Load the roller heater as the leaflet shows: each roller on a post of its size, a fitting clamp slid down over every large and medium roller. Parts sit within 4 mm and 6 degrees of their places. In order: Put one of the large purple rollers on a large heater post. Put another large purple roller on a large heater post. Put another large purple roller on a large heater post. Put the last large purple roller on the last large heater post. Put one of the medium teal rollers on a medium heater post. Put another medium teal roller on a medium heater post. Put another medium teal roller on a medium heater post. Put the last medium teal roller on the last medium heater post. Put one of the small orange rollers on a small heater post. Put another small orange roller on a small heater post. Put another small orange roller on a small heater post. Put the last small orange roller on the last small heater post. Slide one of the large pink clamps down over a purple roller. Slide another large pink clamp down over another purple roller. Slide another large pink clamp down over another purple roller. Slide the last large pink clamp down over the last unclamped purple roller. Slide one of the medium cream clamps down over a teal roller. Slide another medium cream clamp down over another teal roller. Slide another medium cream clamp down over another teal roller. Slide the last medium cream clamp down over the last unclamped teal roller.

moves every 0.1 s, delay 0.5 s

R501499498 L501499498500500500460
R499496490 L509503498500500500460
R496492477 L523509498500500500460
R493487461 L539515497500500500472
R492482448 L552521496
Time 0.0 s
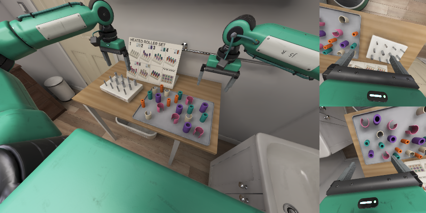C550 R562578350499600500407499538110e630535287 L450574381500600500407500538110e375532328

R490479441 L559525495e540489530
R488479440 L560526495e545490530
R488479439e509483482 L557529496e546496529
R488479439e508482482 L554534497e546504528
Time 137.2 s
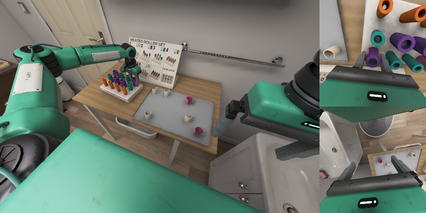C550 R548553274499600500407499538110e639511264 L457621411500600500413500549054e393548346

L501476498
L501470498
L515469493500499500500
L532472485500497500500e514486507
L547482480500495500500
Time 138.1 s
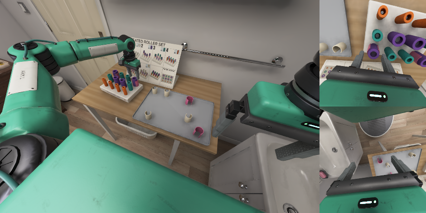C550 R548553274499600500407499538110e639511264 L459610411500600500412500548054e393544346

L558502475500489500500
L558502476500489500500
L558502476500489500500e548498512
L558502476500489499500e548496509
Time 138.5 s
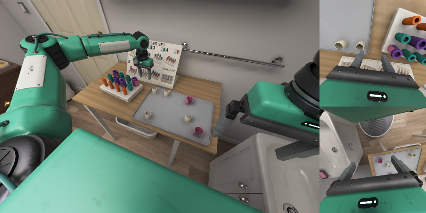C550 R548553274499600500407499538110e639511264 L484605400500600500407500537054e407540353

L558502475500489499500e550498507
L557504475500489500500e552502505
L556507476500489500500e553503502
L552514478500490499500
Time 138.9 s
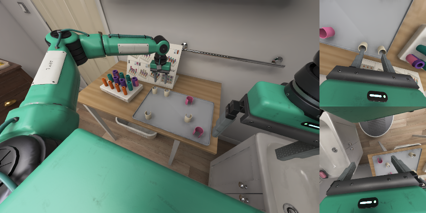C550 R547553274499600500407499538110e639511264 L506607392499600500403499523054e421539358

L545523481500491499500
L529526487501493499500
L514523493501495499500
L503514498
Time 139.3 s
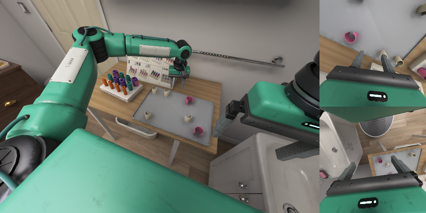C550 R547553274499600500407499538110e639511264 L531608382499600500400499507054e442538361

hold
L499499499500500500500
hold
L499500499
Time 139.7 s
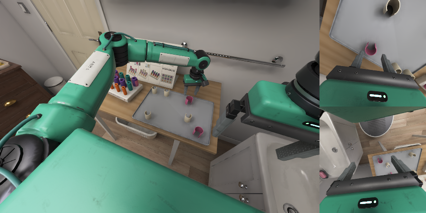C550 R547553274499600500407499538110e638511264 L551618374500600500400500492054e461544361

L498507501
L498517502
L498521501e504510500
L499519500
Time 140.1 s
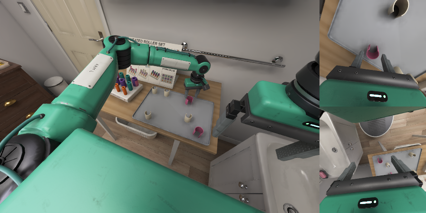C550 R547553274499600500407499538110e639511264 L551620374500600500400500491054e462545361

L499511500
hold
hold
L499499499
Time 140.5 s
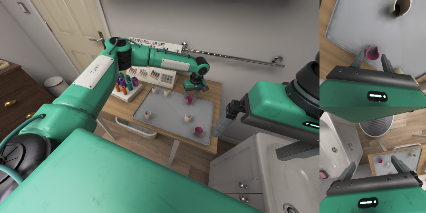C550 R547553274499600500407499538110e639511264 L551624374500600500400500491054e462547361

hold
hold
L500499499500500500485
hold
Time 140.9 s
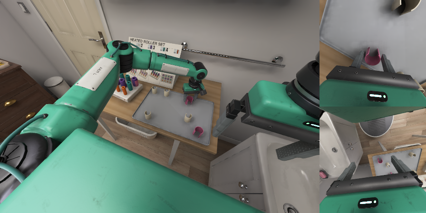C550 R547552274499600500407499538110e639511264 L551630375500600500400500491054e462549361

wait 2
L499492499500500500495
L499475499
L497459500
L492449501500501500500e490474499
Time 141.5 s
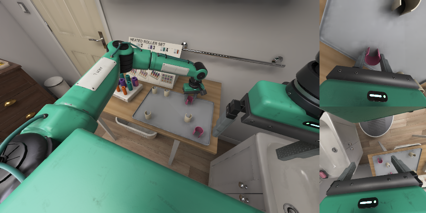C550 R547553274499600500407499538110e639511264 L551630374500600500400500491043e463549361

L483449504500503500500e482473499
L468457509500504500500e469479500
L454469513500505500500e458486500
L445482517500507500500e451493499
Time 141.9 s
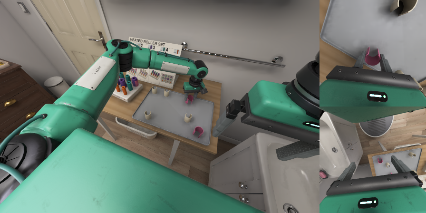C550 R547553274499600500407499538110e639511264 L551625374500600500400500491043e462547361

L441493517499508500500e448500497
L441497517499508500500
L441498518500508501500
L441498518500508501500
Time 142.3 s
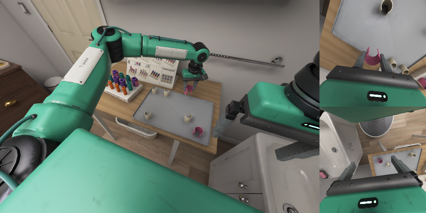C550 R547553274499600500407499538110e638511264 L544606377500600501400500495043e453537361

L442498517500508501500e456503488
L442497517500508500500e458502486
L442496517500508500500e459503484
L441497518500508501500e462504483
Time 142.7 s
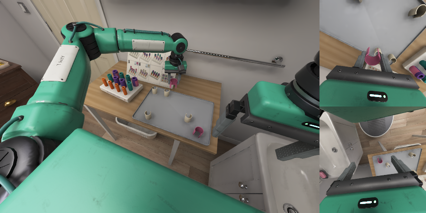C550 R547553274499600500407499538110e639511264 L520601384501600500400501506043e430535359

L441497518501508501500
L442497517500508501500
L442497517500508500500
L442498517500508500500e473505482
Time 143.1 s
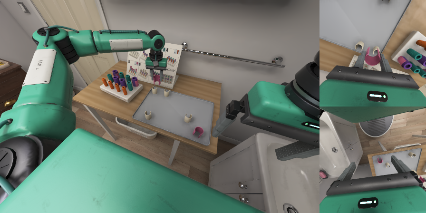C550 R547553274499600500407499538110e639511264 L492600393501600500402501519043e405537352

L442498517501508500500e476504483
L443497517501508501500e480505485
L444498516500508501500e484505487
L446501516500507501500e487505489
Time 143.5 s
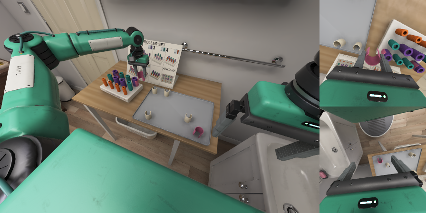C550 R548553274499600500407499538110e639511264 L466599401500600500405500531043e390540344

L453505513501505501500e490506492
L469509508501503500500e494504495
L484510504
L495504501
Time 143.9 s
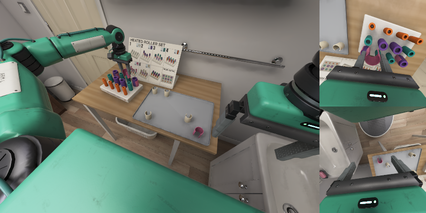C550 R548553274499600500407499538110e639511264 L444599408501600500409501541043e382542338

L499500499
hold
hold
hold
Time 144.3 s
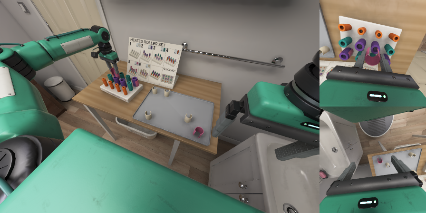C550 R548553274499600500407499538110e640511264 L425602413500600500413500548043e377544333

L501499499
L502499498
L502498498
hold
hold
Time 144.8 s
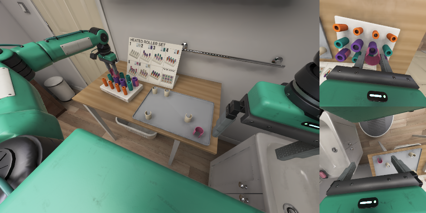C550 R548553274499600500407499538110e639511264 L423603414500600500413500549043e377544333

hold
L500501499
L500504499
L500505499
L500504499
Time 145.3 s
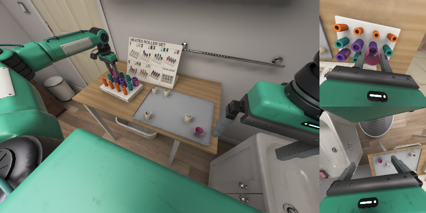C550 R548553274499600500407499538110e639511264 L423603414500600500413500549043e377544333

L500505499
L500509498
L501516498
L501521499
L501523499
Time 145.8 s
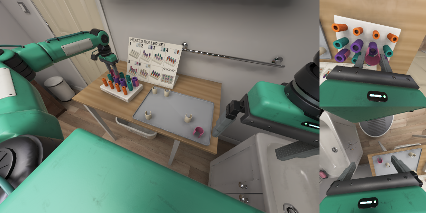C550 R548553274499600500407499538110e639511264 L423605414500600500413500549043e377545333

L500523499
L500519499
L500513499
L501506499
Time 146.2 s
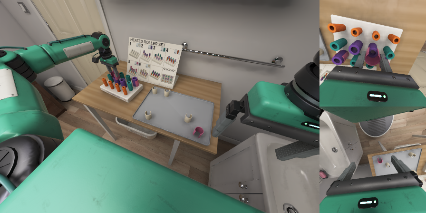C550 R548553274499600500407499538110e639511264 L423610414500600500413500549043e377546333

hold
hold
hold
L500499499
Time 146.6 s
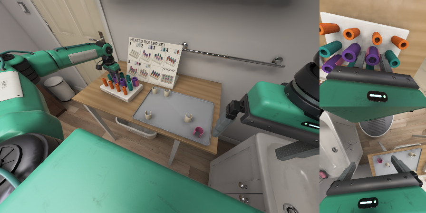C550 R548553274499600500407499538110e639511264 L423620414500600500413500549043e377549334

hold
hold
hold
hold
hold
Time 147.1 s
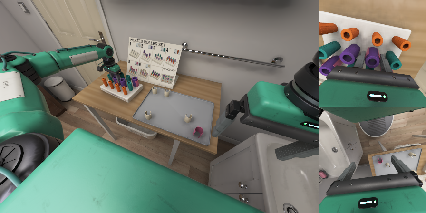C550 R548553274499600500407499538110e639511264 L423621414500600500413500549043e378550334

hold
hold
L501499499500500500511
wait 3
L500496498
L500490498
L501483498
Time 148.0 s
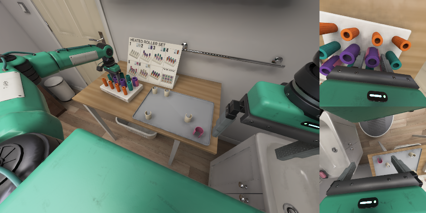C550 R548553274499600500407499538110e639511264 L423621414500600500413500549054e378550334

L501475498
L504469496
L518468486
L533473474500501501500
L544484466e503492502
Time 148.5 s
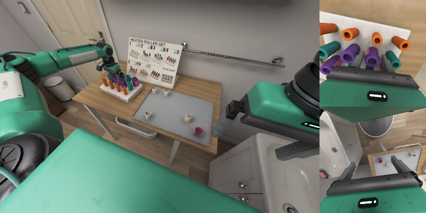C550 R548553274499600500407499538110e639511264 L423619414500600500413500549054e377549334

L551495461
L553500460
L552501460499501500500
L553501460e516494514
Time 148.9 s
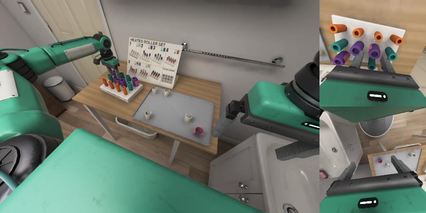C550 R548553274499600500407499538110e640511264 L426609412501600500413500549054e377547333

L553502459500501499500
L553501459500501499500
L553501459499502500500
L554502460e535494524
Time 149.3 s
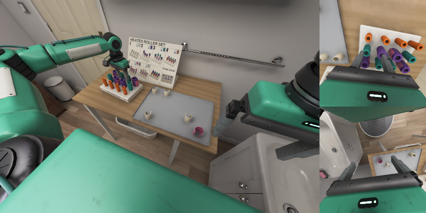C550 R548553274499600500407499538110e639511264 L449605395499600501413499549054e379545335

L553502460e536493523
L553501460500501499500e542494523
L553501460e544494522
L552501460500501499500
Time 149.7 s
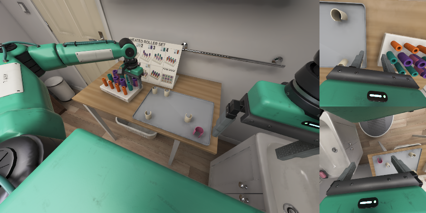C550 R548553274499600500407499538110e639511264 L472605378500600501414499551054e388543343

L552501460500501500500
L552501460500501500500
L552501460500502499500e561496513
L552502460e562496509
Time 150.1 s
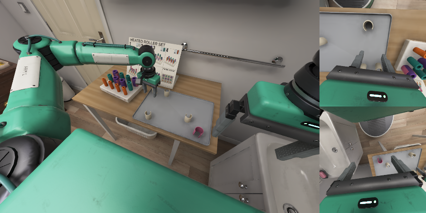C550 R548553274499600500407499538110e639511264 L494607361500600500415500552054e406540352

L552502460e565498505
L552503459499501500500e564502502
L550506461e564504497
L546515464500501499500
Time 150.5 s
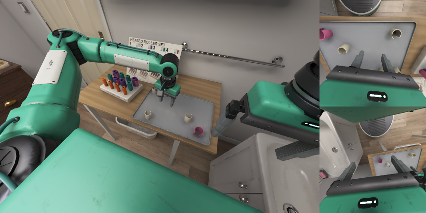C550 R547553274499600500407499538110e639511264 L517607344499600501416499554054e430538360

L538523470
L523525481
L510522492
L501513498
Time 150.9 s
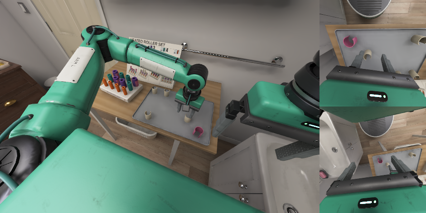C550 R547553274499600500407499538110e639511264 L536609330499600500416499555054e451537361

hold
hold
hold
hold
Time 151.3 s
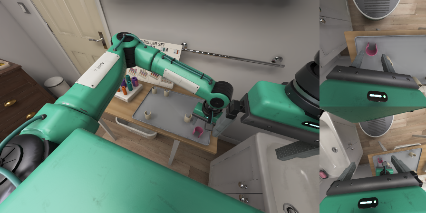C550 R547553274499600500407499538110e638511264 L552617318499600500417499555054e472542359

hold
L498499501
hold
hold
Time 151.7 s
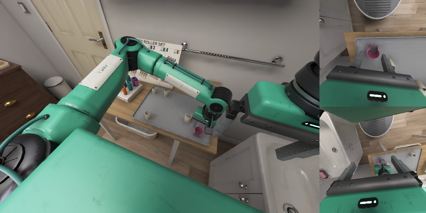C550 R547553274499600500407499538110e639511264 L553620317500600500417500555054e473545358

hold
L499510500
L498519501
L498522500e502511500
L499518500
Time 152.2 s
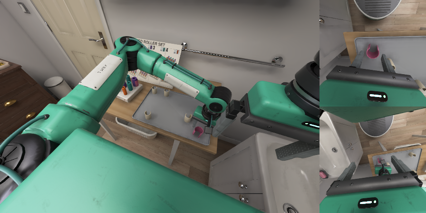C550 R547553274499600500407499538110e639511264 L553620317500600500417500556054e473545359

L500510499
hold
hold
hold
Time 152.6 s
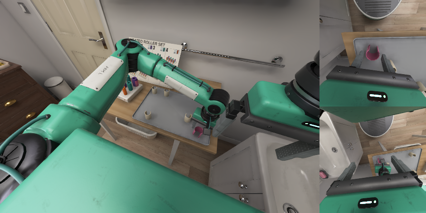C550 R547553274499600500407499538110e639511264 L553625318500600500417500556054e473547359

L499499500500500500485
hold
hold
hold
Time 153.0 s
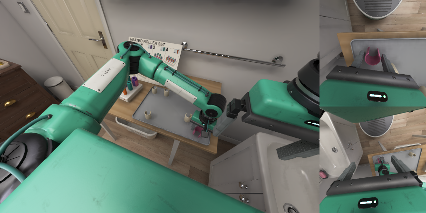C550 R547552274499600500407499538110e638511264 L553629318500600500417500556054e474549359

L499494499
L498485499500500500495
L498474499
L499465499
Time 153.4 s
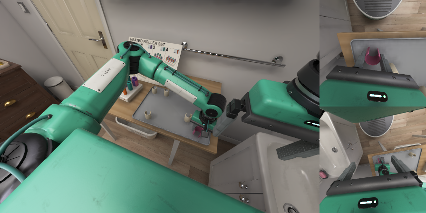C550 R547552274499600500407499538110e638511264 L553629318500600500417500556043e474549359

L495457502e491476500
L487452508e482473501
L475456518e465475504
L460470529
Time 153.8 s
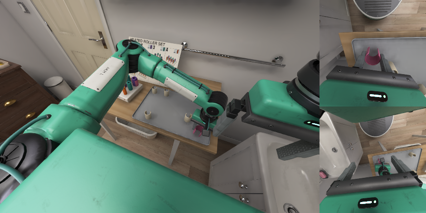C550 R547552274499600500407499538110e638511264 L553625318500600500417500555043e473547359

L451484536
L448493539500499500500
L448497539e437502498
L448498538500499501500e439502494
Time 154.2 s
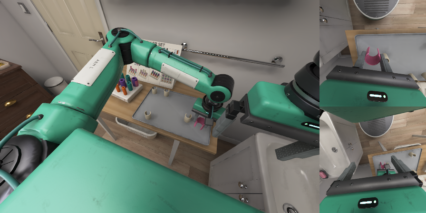C550 R547553274499600500407499538110e638511265 L547606322500600500417500556043e464536359

L448497538500498501500e441505491
L448497539e443505487
L448498539501499501500
L448498539
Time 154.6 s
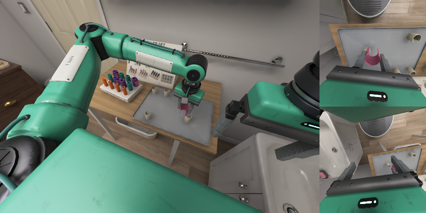C550 R547553274499600500407499538110e639511264 L529601336501600500416501555043e444535360

L449497539500499500500
L449497538500498500500e459506480
L449497538e464504480
L449497538501499501500e469505481
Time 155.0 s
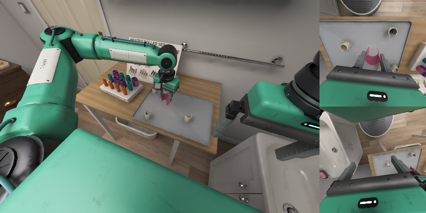C550 R548553274499600500407499538110e639511264 L504600355500600500415500553043e412537354

L449498538e473507482
L449497538501499500500e477506483
L449497538500498500500e482505486
L449497538e485505488
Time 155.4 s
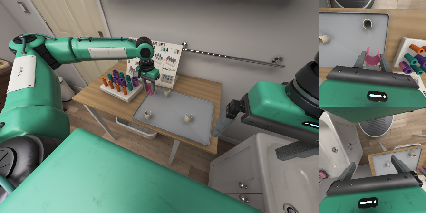C550 R548553274499600500407499538110e639511264 L485600369501600500414501552043e397540348

L450499537501499501500e489505491
L452502536501499501500e493503494
L462506529
L476510519
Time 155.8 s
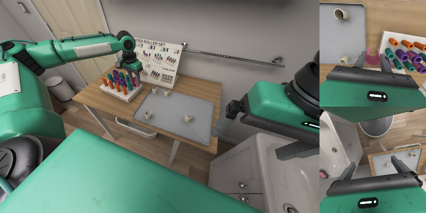C550 R548553274499600500407499538110e639511264 L460599388501600499414501550043e382543337

L488509510
hold
hold
hold
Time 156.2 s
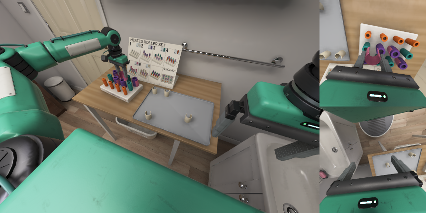C550 R548553274499600500407499538110e639511264 L441600402500600499413501549043e378544334

hold
hold
hold
L502498498
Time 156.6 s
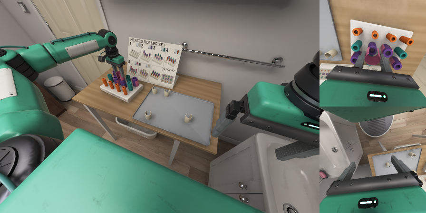C550 R548553274499600500407499538110e639511264 L436603406500600500413500549043e378546334

hold
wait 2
L501501500
L502504500
L502505500
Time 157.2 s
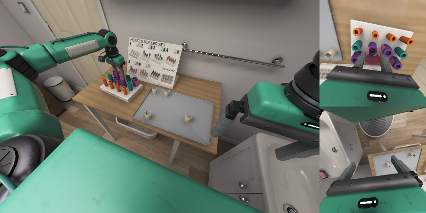C550 R548553274499600500407499538110e639511264 L437603406500600500413500549043e378546334

L501504499
L500506499
L500509499
L500516499
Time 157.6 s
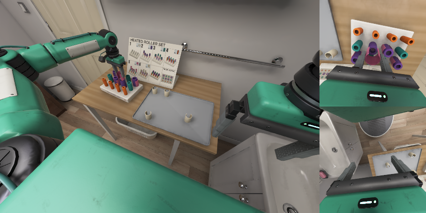C550 R548553274499600500407499538110e639511264 L437604406500600500413500549043e378546334

L501521499
L501524499
L501523498
L501519498e502504502
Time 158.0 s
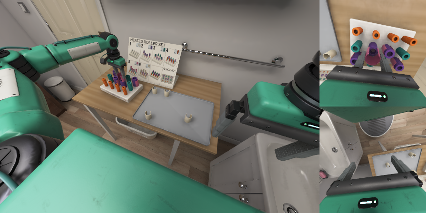C550 R548553274499600500407499538110e639511264 L437608407500600500413500549043e378547335

L501513499e502500501
L500507499
hold
hold
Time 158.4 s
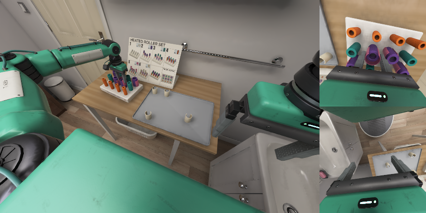C550 R548553274499600500407499538110e639511264 L437618407500600500413500549043e379550335

hold
L500500499500499500511
hold
hold
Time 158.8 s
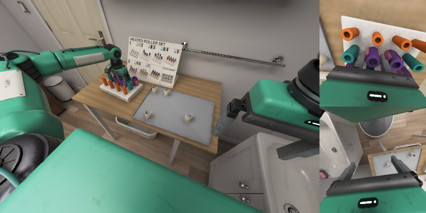C550 R548552274499600500407499538110e639511264 L437620407500600500413500549043e379549336

hold
L501497498
L501490498
L500482499
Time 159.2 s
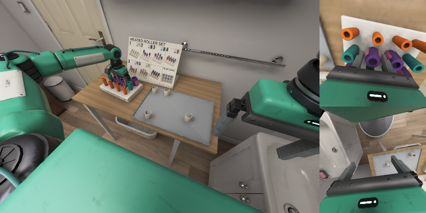C550 R548552274499600500407499538110e639511264 L437621407500600500413500549054e379549335

L500474499
L503469496
L514469482
L525473467500501500500
